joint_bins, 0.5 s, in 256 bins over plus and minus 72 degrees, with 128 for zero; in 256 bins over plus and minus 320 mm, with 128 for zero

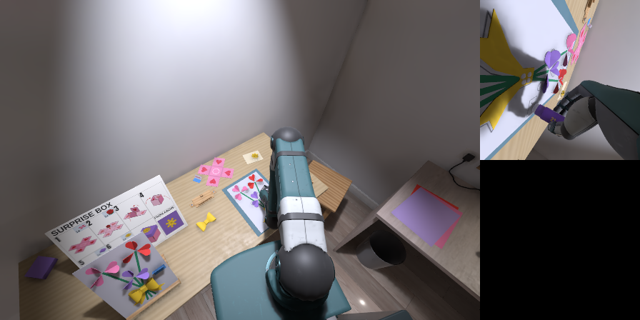R joints 18 80 124 -88 -76, 465 -161 60, 45 -76 -47, 83 55 -9, 19, tips 15 29 124, 20 62 125, 4 63 125. Torso joints 818. Base. Camera 13 152 962, 61 -17 -78, -28 -96 0

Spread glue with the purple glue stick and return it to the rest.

130 130 124 130 128 11 128 128 128 128 128 128 128 128 128 128 128 128 128
